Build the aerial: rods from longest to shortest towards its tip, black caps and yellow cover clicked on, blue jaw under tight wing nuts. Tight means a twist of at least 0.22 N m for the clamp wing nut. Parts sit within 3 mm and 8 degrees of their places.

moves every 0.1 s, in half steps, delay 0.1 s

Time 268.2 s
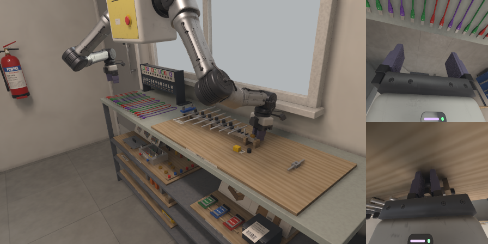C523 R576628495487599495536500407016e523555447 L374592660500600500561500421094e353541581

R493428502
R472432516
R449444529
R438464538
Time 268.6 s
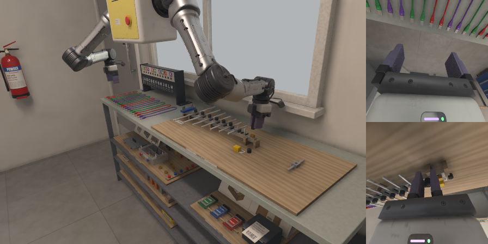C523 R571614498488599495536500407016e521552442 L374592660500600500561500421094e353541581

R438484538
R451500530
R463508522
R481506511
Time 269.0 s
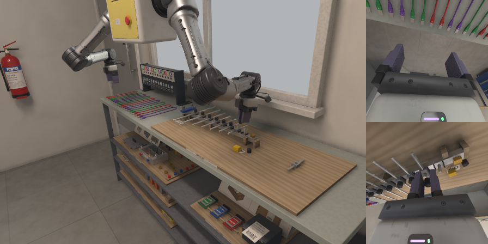C523 R560612504487599495536500407016e516554443 L374592660500600500561500421094e353541581

R495502503
hold
hold
R499506502
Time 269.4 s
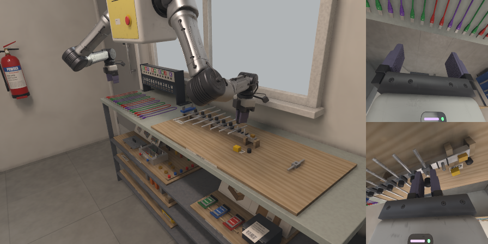C523 R559613505487599495536500407016e516554443 L374592660500600500561500421094e353541581

R497512500
R498516499
R498516499
R500516500
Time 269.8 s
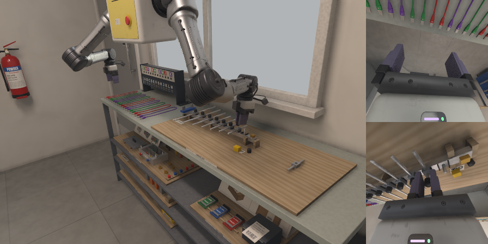C523 R559616505487599495536500407016e515555444 L374592660500600500561500421094e353541581

R502514501
R502512501
R500510500500500500510
R500506500500500500507
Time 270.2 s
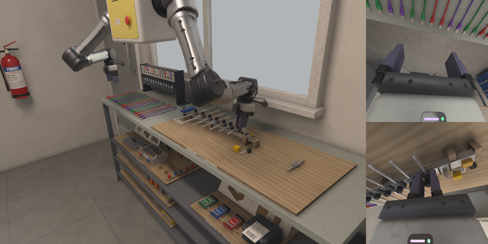C523 R559618505487599495536500407016e515555444 L374592660500600500561500421094e353541581

hold
hold
hold
hold
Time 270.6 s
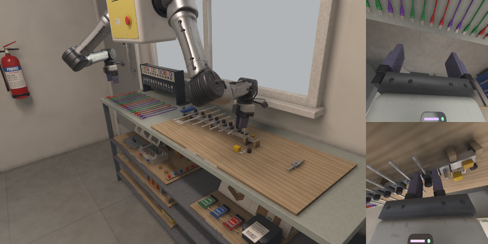C523 R559619505487599495536500407023e515555445 L374592660500600500561500421094e353541581

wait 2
R500488500
R498478499
R494478495503500492500
R487484495505500487500
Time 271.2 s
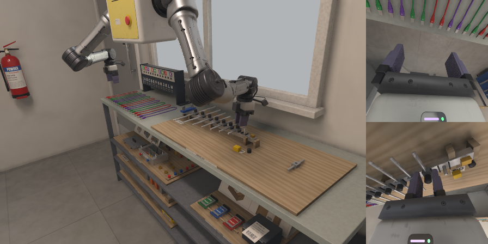C523 R558615505489599496536500407023e514554443 L374592660500600500561500421094e353541581

R482492494505500484500
R485500496505500484500
R492502497504500488500
R497500498
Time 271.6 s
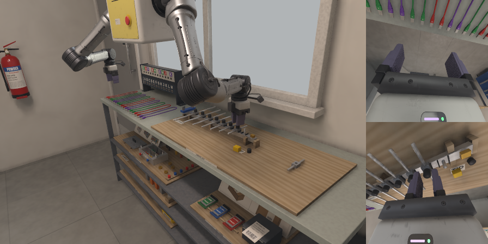C523 R555614503500600500536500407023e508552439 L374592660500600500561500421094e353541581

hold
R502500501500500500476
hold
hold
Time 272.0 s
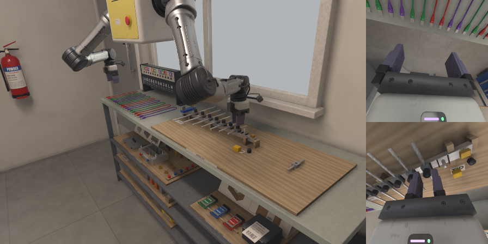C523 R555614503500600500536500407023e508552439 L374592660500600500561500421094e353541581

hold
hold
hold
hold
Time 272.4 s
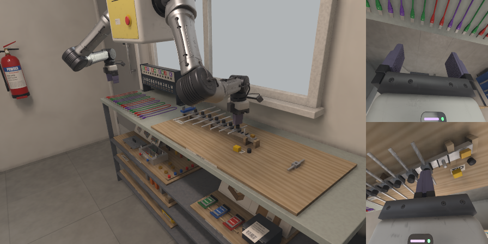C523 R555614503500600500536500407000e508552439 L374592660500600500561500421094e353541581

R500506500
R500514500
R500518500
R498522499
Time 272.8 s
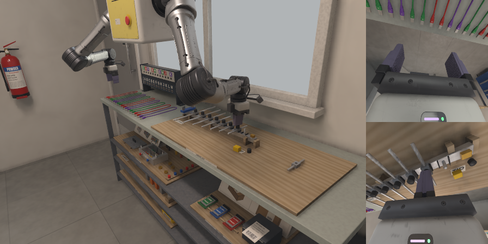C523 R555615503500600500536500407000e508552439 L374592660500600500561500421094e353541581

R498528499
R498530499
R499530502
hold
hold
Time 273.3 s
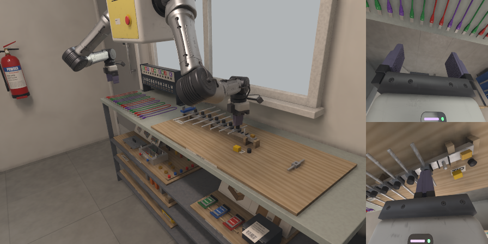C523 R555615503500600500537500407000e508552439 L374592659500600500561500421094e353541581

hold
R497508500
R501490496500500500530
R516476477500498500500
R534472453500494500500
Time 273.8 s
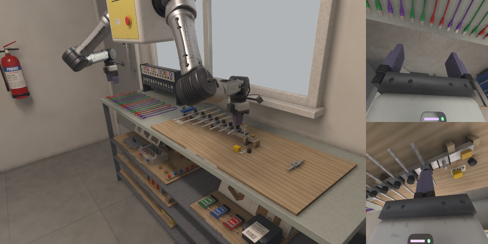C523 R556614503500600500537500407000e509550437 L374592660500600500561500421094e353541581

R549488431500492500500e516460464
R556504419500490500500
R557512415500490500500
R559514414500490500500
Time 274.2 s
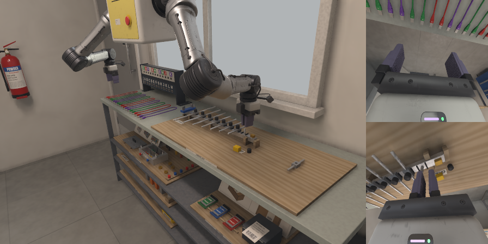C523 R566612487500600500543500410020e513542430 L374592660500600500561500421094e353541581

R559514414500488500500
R559514414501488498500
R558516413500490500500
R557516415498490499500
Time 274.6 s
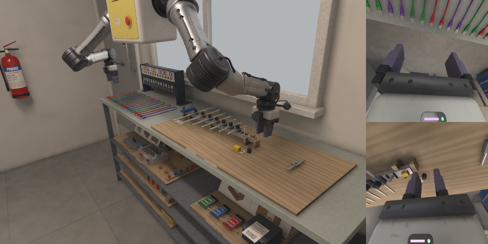C523 R579616469500600501550501413030e519535426 L374592660500600500561500421094e353541581

R557514418498490499500
R556514419500490500500
R551512428500492500500
R541510441498492499500
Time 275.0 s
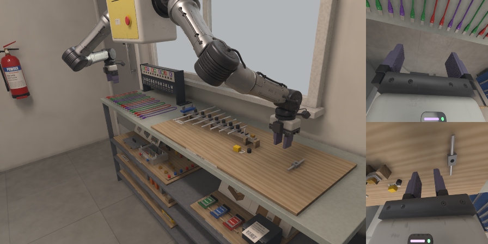C523 R591619451499600500556501417030e526532426 L374592660500600500561500421094e353541581

R530508455498494499500
R520506468500496500500
R512504481
hold
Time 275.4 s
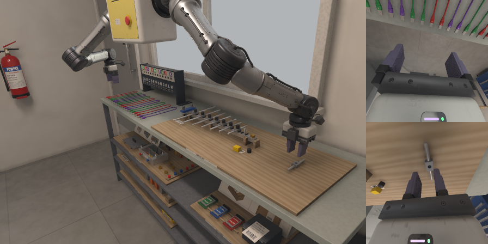C523 R597620442500600500559500420030e529532427 L374592660500600500561500421094e353541581

hold
hold
R498516499
R498532499
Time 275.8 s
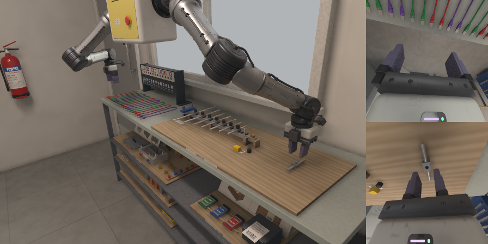C523 R597621442500600500559500420030e529533428 L374592660500600500561500421094e353541581

R497540500
R497538500
R500534500
R500528500
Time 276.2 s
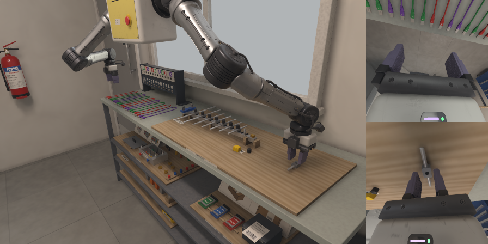C523 R597629441500600500559500420030e530538432 L374592660500600500561500421094e353541581

R499516502
hold
hold
R501498498500500500470
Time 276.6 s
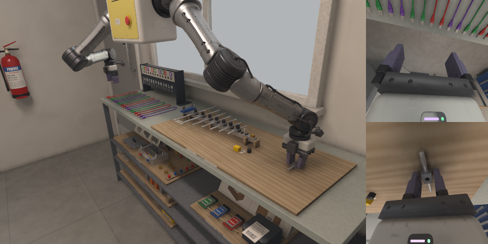C523 R597632442500600500559500420030e530539433 L374592660500600500561500421094e353541581

hold
R500500500
R500502500
hold
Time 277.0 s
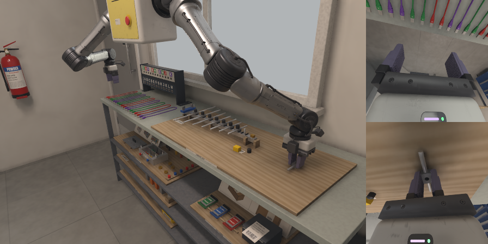C523 R597631441500600500559500420019e530539433 L374592660500600500561500421094e353541581

hold
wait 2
R493484509
R486468522
R475460539
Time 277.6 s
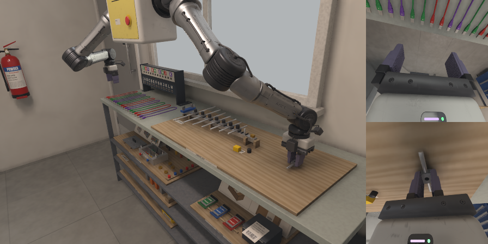C523 R595628444500600500559500420019e528537431 L374592660500600500561500421094e353541581

R464462556
R453466570
R448468576
R447472581
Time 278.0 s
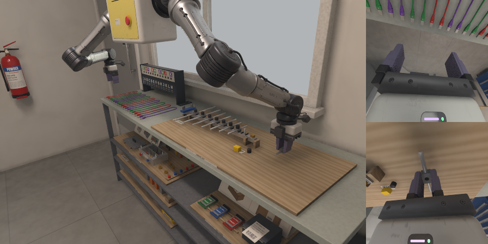C523 R586620458500600500559500420019e523533426 L374592660500600500561500421094e353541581

R446472582e474510497
R446472582
R446472579
R447474581
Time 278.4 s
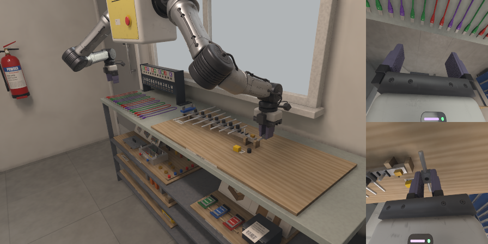C523 R574614475500600500559500420019e518535426 L374592660500600500561500421094e353541581

R448476579
R453482573
R458492564
R469508547
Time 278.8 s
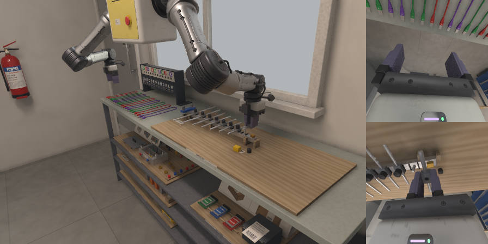C523 R564610491500600500559500420019e516540429 L374592660500600500561500421094e353541581

R479518530
R492514514
hold
R500500500
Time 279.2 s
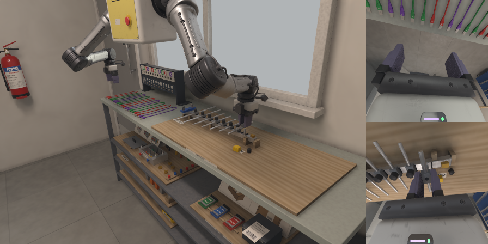C523 R562613495500600500559500420019e515544432 L374592660500600500561500421094e353541581

hold
hold
R500504500
R501510498
R500514500
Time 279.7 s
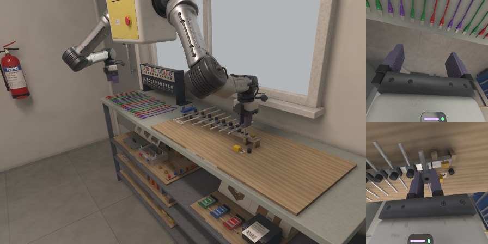C523 R561613495500600500559500420019e515544432 L374592660500600500561500421094e353541581

R500516500
R500518500
R500522500
R500524500
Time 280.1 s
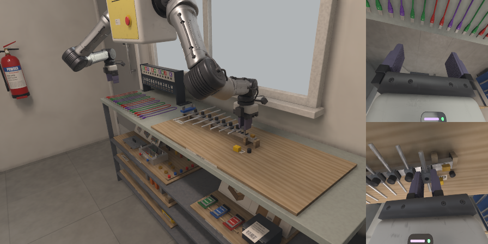C523 R562617495500600500559500420019e514546433 L374592660500600500561500421094e353541581

R500522500
R500514500
R500508500500500500510
R500504500500500500507
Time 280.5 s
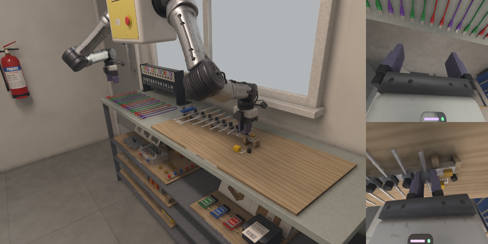C523 R561621495500600500559500420019e514547435 L374592660500600500561500421094e353541581

R500502500
hold
hold
hold
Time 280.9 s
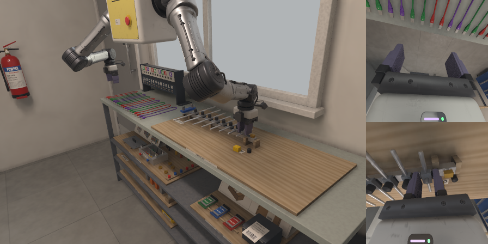C523 R561622495500600500559500420026e514547435 L374592660500600500561500421094e353541581

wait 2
R500480497
R501462493500500500503
R501454476
R499460459
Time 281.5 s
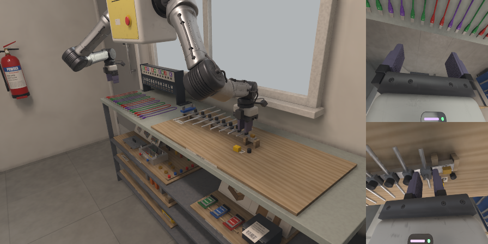C523 R562616494500600500559500420026e514543431 L374592660500600500561500421094e353541581

R498484438
R499512426
R500526429
R500528439
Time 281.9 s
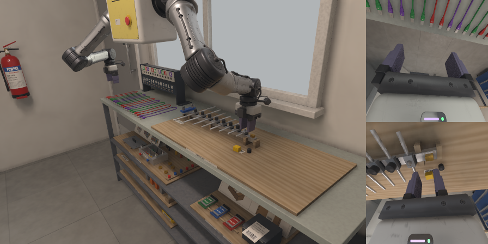C523 R561615480500600500559500419029e511535424 L374592660500600500561500421094e353541581

R499528456
R498524470498500499500
R498514486
R501506496
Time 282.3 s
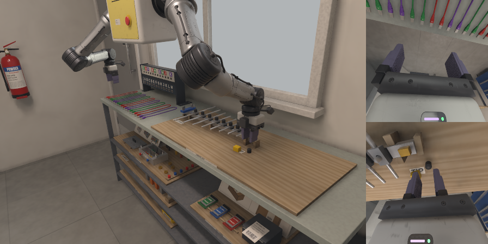C523 R561620472500600500559500419029e510533423 L374592660500600500561500421094e353541581

hold
hold
hold
hold
R500506500500488500500
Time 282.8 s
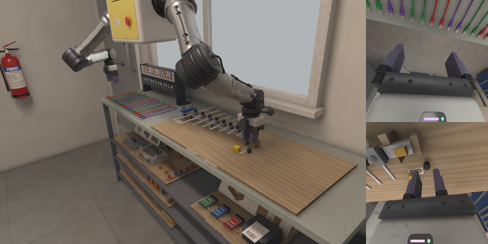C523 R561620471500600500559500419029e510533423 L374592660500600500561500421094e353541581

R500512500500476500500
R500516500500472500500
R500520500500472500500
R498530499500478500500
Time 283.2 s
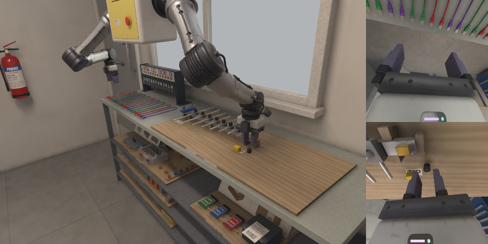C523 R561624471500600500574500432029e513533423 L374592660500600500561500421094e353541581

R500536500500486500500
R499534502500492500500
R500528500
R500516500
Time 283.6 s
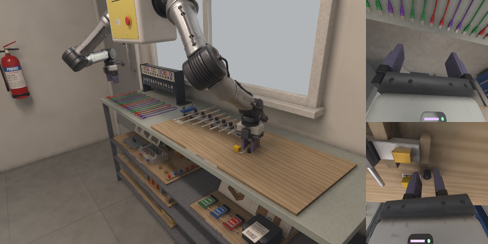C523 R561631471500600500578500438029e514536425 L374592660500600500561500421094e353541581

hold
hold
R500500500500500500471
hold
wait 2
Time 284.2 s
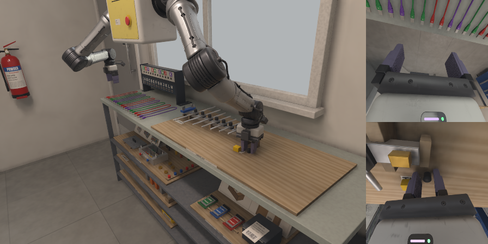C523 R561632471500600500578500438023e514537426 L374592660500600500561500421094e353541581

hold
hold
hold
hold
R501480506
